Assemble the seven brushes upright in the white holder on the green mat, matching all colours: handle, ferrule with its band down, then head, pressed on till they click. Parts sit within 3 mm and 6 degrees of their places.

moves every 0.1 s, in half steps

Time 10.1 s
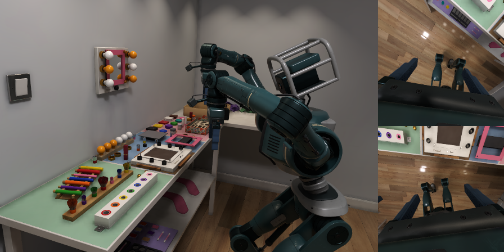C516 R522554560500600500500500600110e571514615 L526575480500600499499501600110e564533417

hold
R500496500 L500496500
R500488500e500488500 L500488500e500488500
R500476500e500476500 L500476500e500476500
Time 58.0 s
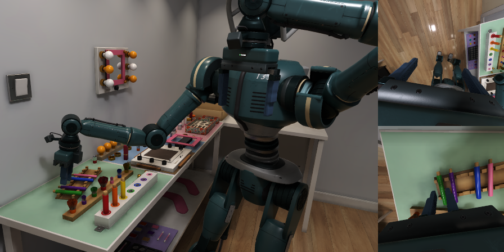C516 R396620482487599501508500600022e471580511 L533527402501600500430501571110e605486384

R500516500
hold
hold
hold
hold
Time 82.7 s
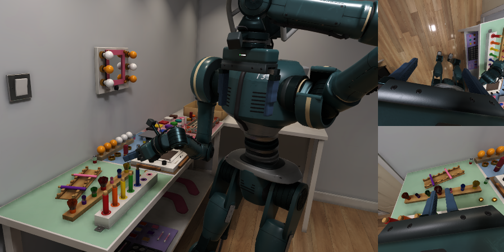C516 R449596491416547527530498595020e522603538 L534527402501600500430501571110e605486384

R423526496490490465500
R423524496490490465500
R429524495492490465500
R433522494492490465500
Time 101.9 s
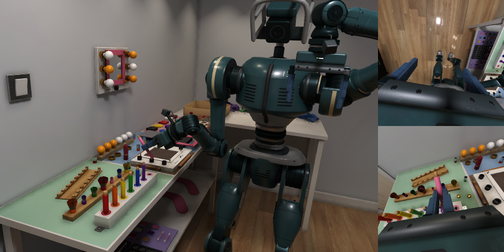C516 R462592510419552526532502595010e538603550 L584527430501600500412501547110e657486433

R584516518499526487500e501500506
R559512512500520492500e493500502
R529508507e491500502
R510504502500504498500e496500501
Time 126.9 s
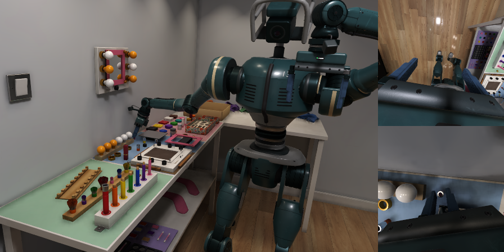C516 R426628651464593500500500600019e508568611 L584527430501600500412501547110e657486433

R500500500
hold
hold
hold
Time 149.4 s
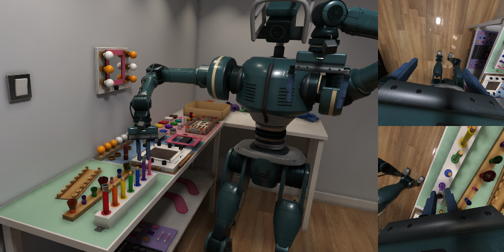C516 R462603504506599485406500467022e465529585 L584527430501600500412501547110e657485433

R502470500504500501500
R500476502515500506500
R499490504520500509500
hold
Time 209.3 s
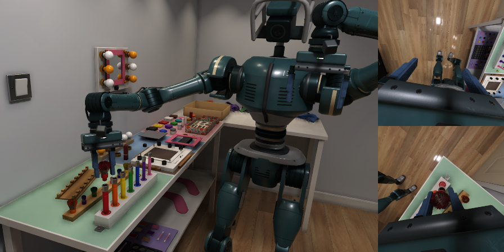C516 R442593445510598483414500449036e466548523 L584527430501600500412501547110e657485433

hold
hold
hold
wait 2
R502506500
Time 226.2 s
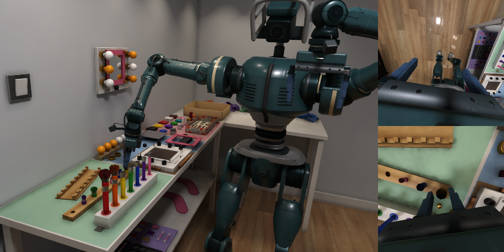C516 R439622530480598496482500598038e466519586 L584527430501600500412501547110e657485433

R502536500
R502520500
R500510500
hold
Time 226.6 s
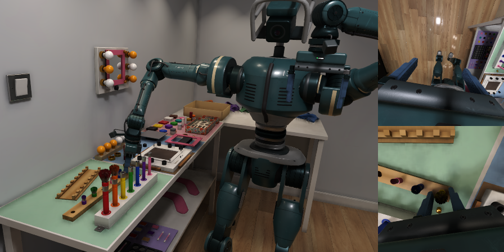C516 R439627530480598496482500598038e465523586 L584527430501600500412501547110e657485433

hold
R500500500500500500462
hold
hold
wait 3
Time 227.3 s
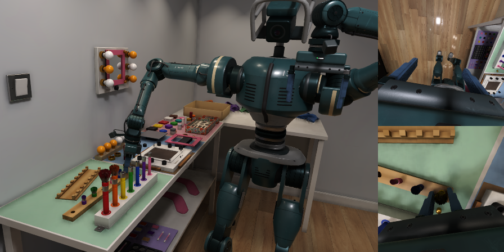C516 R439627530480598496482500598028e465523586 L584527430501600500412501547110e657485433

hold
hold
hold
hold
R500482500
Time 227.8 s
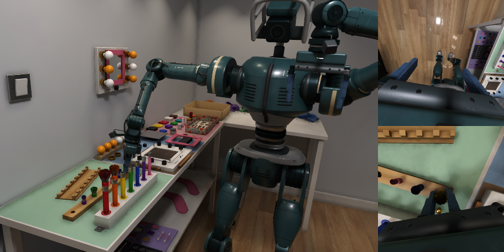C516 R439627530480598496482500598026e465523586 L584527430501600500412501547110e657485433

R500460500
R500432500
R500414498500498500500
R502404482500496502500
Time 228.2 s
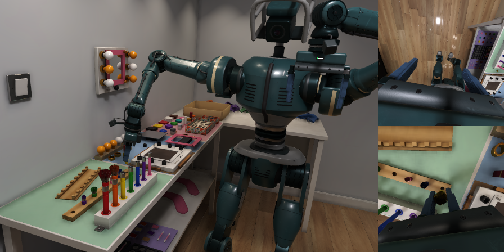C516 R439612530479598496481500598026e467514588 L584527430501600500412501547110e657485433

R505410460500490502500
R509436430497482505500
R511460404496474509500
R514474390495468511500
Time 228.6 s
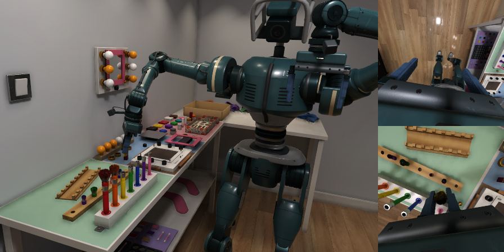C516 R441600514475596491467500594026e467515587 L584527430501600500412501547110e657485433

R513476388495468511500
R515478388495468511500
R515478388495466511500
R517478393499470504500e489592419
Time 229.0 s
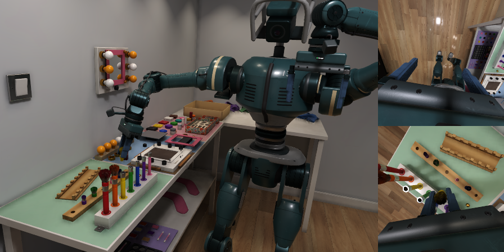C516 R443595491472594482446500584026e462537577 L584527430501600500412501547110e657485433

R520476398503474495500
R523478405509476488500
R524484415512476486500
R519496439509484490500
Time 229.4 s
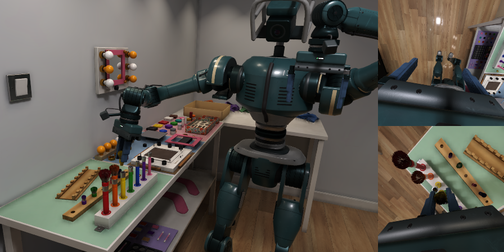C516 R447591474482597484434500575026e461551556 L584527430501600500412501547110e657485433

R513508464505492495500
R506510485
hold
hold
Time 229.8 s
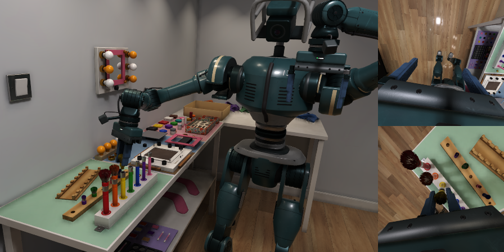C516 R449592469485598486431500573026e462553550 L584527430501600500412501547110e657485433

hold
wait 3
R500504500
R500508498499500498500
R502514499
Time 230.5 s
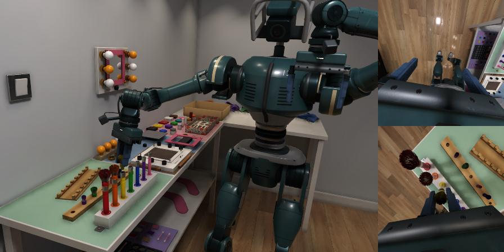C516 R449593469485598486431500573026e462553550 L584527430501600500412501547110e657485433

R502518500
R500522500
R500524500
R500518500
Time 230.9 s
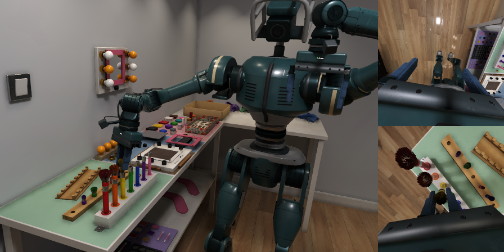C516 R449596468485598485431501573026e463554550 L584527430501600500412501547110e657485433

hold
hold
R500518502
R500526502
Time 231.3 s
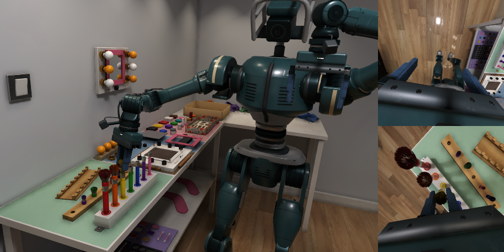C516 R449597468485598484431501573026e463554551 L584527430501600500412501547110e657485433

R500538502
R500550502
R500550502
hold
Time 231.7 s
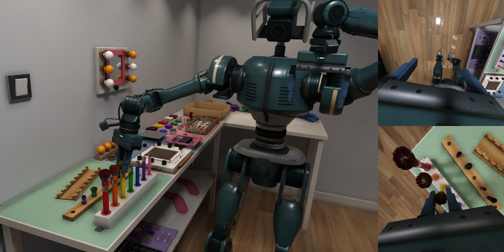C516 R449598468484597483431501573026e463555551 L585527430500600500412501547110e657485433

hold
R501524504
R503508505
R501504504
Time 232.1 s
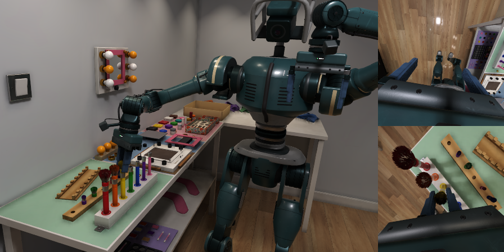C516 R449598468484597484431501573026e463555551 L584527430501600500412501547110e657485433

R501502502502500499510
R501502502502500499508
hold
hold
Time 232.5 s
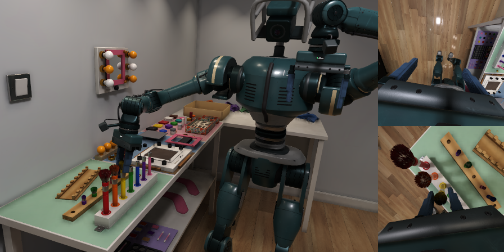C516 R449599469485598485431501573034e463555550 L584527430501600500412501547110e657485433

R500498500
R500484500
R498468500
R495446503
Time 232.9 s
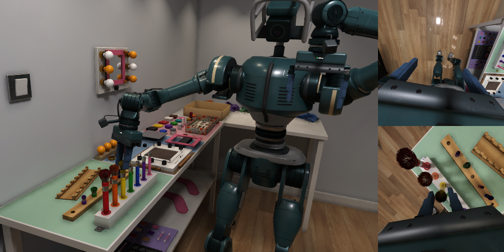C516 R449594469486598485431501573034e462554550 L584527430501600500412501547110e657485433

R486436505
R455464514500504502500
R423506523497510503500
R409540527497514505500
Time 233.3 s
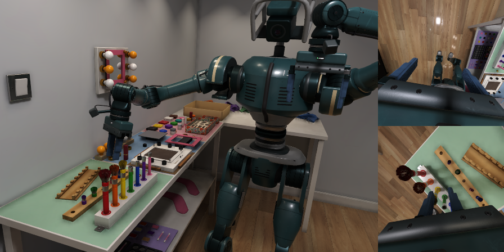C516 R438589472483597485435501576034e461551552 L584527430501600500412501547110e657485433

R413554528497514505500
R426570523497512503500
R440578518498510501500
R455586514498506501500
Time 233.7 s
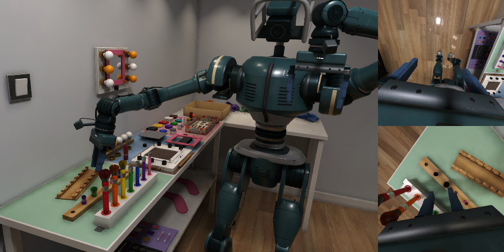C516 R424604477480597485441501581034e462553555 L584527430501600500412501547110e657485433

R471582509500504502500
R486568505e505514495
R494546501e503508497
R496522501e502506499
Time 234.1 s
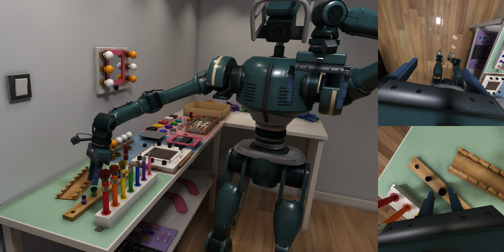C516 R420616478480597485442500581034e463556554 L584527430501600500412501547110e657485433

hold
hold
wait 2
R504510501500502502500
R505520503
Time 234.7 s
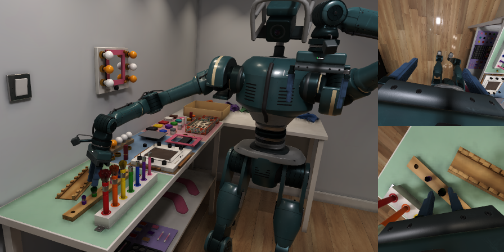C516 R420617478479597485442500581034e464557554 L584527430501600500412501547110e657485433

R503536503
R500544500
R500540500
R500528500
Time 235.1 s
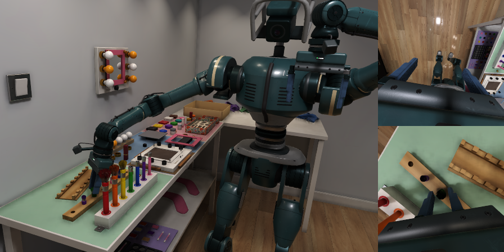C516 R421625479479597485442500582034e465560553 L584527430501600500412501547110e657485433

R500516500
R500510500
hold
hold
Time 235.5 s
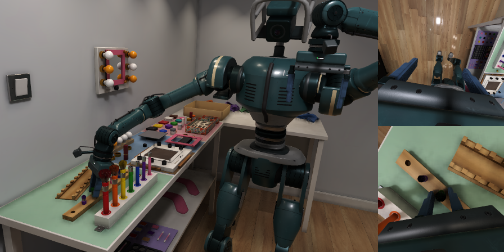C516 R421628479479597485442500582034e466561553 L584527430501600500412501547110e657485433

R500500500500500500466
hold
hold
hold
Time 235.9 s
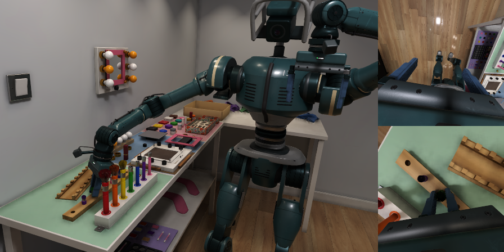C516 R421628479479597485442500582022e466561553 L584527430501600500412501547110e657485433

hold
hold
R500484500
R500464500
R500438500
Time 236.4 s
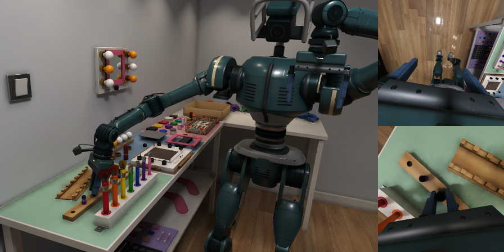C516 R421624479478596485442500582022e465560553 L584527430501600500412501547110e657485433

R502420500
R508404502
R522404503500498500500
R544414504498490501500
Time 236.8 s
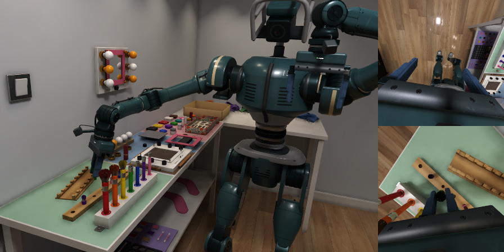C516 R423606479478596485442500581022e462553557 L584527430501600500412501547110e657485433

R566426508497480505500
R584442510497474505500
R591452507497474503500
R595468506500476498500e497476520
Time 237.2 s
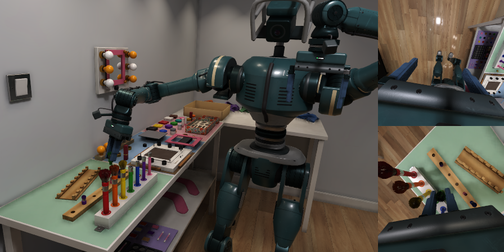C516 R436594480477595479431500573022e461547565 L584527430501600500412501547110e657485433

R589484505506480493500
R565502503506488493500
R539514501503494495500
R516514500
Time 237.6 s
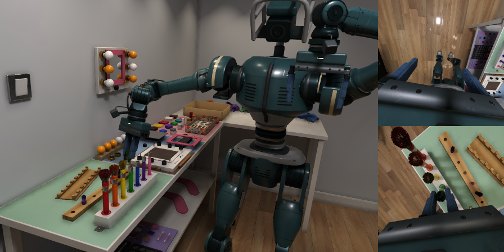C516 R453592481483596480423500564022e461546566 L584527430501600500412501547110e657485433

hold
hold
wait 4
R500504498
R500508498
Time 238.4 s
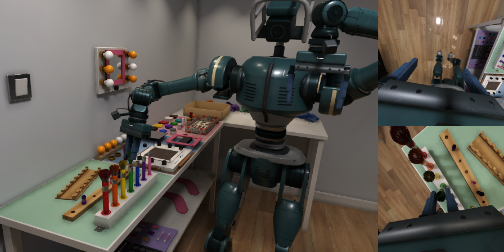C516 R453593480483596479423500564022e461547566 L584527430501600500412501547110e657485433

R502514500
R500516500
R500522500
R500522500
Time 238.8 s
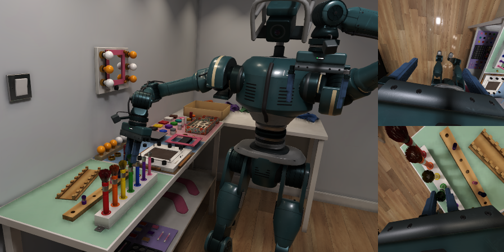C516 R453595480483596479423500564022e462548566 L584527430501600500412501547110e657485433

R500516500
hold
hold
R500516502
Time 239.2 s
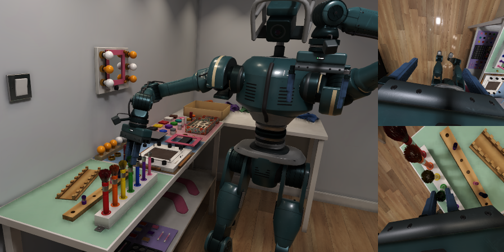C516 R453597480483596479423500564022e462548566 L584527430501600500412501547110e657485433

R500524502
R501534502
R501544502
R500540502
